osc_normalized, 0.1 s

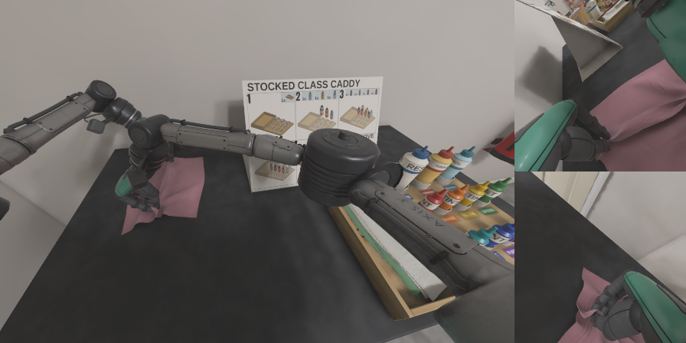R 479 208 16, 1 -15 -99, -7 99 -15, 0, tips 15 38 124, 20 52 125, 4 51 125, -13 47 122, -27 49 109. L 658 195 35, 1 -1 -100, -6 100 -1, 0, tips 15 -39 126, 23 -52 126, 4 -51 126, -12 -47 122, -28 -49 109. Base. Head -9 31. Camera 182 -14 400, 71 -13 -69, -15 -99 3

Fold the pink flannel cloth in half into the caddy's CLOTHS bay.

[-0.001, 0.003, 0.001, 0.000, 0.000, 0.000, 1.00, 0.000, 0.000, 0.000, 0.000, 0.000, 0.000, 0.000, 0.000, 0.000, 0.000, 0.000, 0.000, 0.000, 0.000, 0.000, 0.000, 0.000, 0.000, 0.000, 0.000, 0.000, 1.00, 0.000, 0.000, 0.000, 0.000, 0.000, 0.000, 0.000, 0.000, 0.000, 0.000, 0.000, 0.000, 0.000, 0.000, 0.000, 0.000, 0.000, 0.000, 0.000, 0.000]
